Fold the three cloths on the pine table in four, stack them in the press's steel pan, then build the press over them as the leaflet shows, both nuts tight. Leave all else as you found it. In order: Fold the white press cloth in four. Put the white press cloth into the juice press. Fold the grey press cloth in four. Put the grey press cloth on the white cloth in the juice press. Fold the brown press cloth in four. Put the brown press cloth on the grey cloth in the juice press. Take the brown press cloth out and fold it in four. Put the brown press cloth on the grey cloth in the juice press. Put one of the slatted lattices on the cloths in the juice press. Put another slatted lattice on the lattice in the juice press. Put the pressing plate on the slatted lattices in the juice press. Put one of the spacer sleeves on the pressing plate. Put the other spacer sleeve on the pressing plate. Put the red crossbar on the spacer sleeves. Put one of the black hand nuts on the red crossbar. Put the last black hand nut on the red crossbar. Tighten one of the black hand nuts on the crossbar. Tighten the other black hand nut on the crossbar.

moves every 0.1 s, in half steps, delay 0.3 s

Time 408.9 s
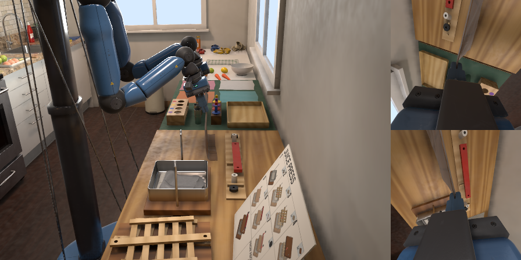C523 R506622582532595499595468497002e422596546 L507622648532595499405532503002e414595651

R465528501500500506500 L463528502500500506500
R465530501500500506500 L463530502500500506500
R463532499500500506500 L465530501500500506500
R465530501500500506500 L465530501501500507500
R465530501501500507500 L465532501501500507500
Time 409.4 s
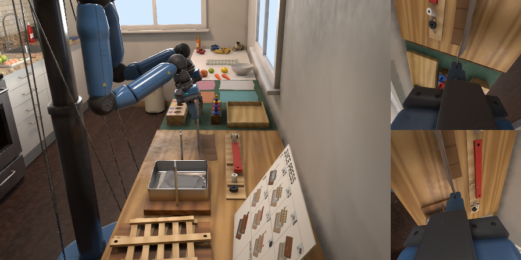C523 R494631582527596499596473497002e413596540 L496631648526596499404526503002e402596651

R465532501501500507500 L466532502500500506500
R465532501500498506500 L466532502500500506500
R465532501500498506500 L465532501501500507500
R465532501501500507500 L465532501501500507500
R465532501501500507500 L465532501500500506500
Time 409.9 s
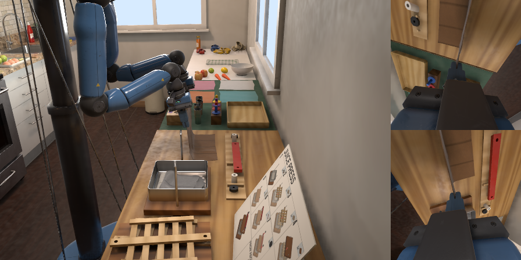C523 R484640582522598499598478497002e407595536 L486640648521598499402521503002e394596652

R467532501500500506500 L466530502500500506500
R467532501500500506500 L466530502500500506500
R465532501500500506500 L466532502500500506500
R465532501500500506500 L465534501500500506500
R467530501501500507500 L467532501500500506500
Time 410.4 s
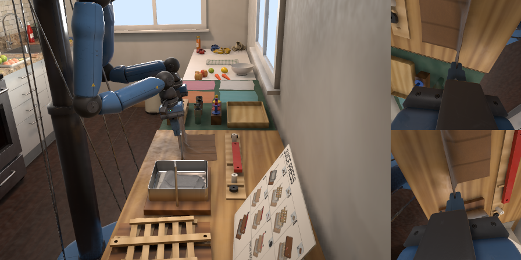C523 R476648583517599500599483497002e404594532 L477648648516599499401516503002e388595652

R470528501501500507500 L470528501501500504500
R473524501500500506500 L473524501501500504500
R480518500 L479518501501500504500
R486514500500500503500 L487514501500500503500
R492508500 L494508500
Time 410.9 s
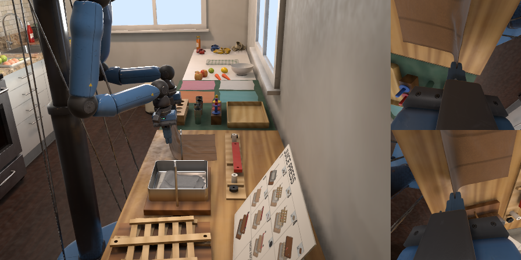C523 R467657583511599500599489497002e402593528 L468657649511599499401511503002e382594652

L497502500
hold
hold
hold
hold
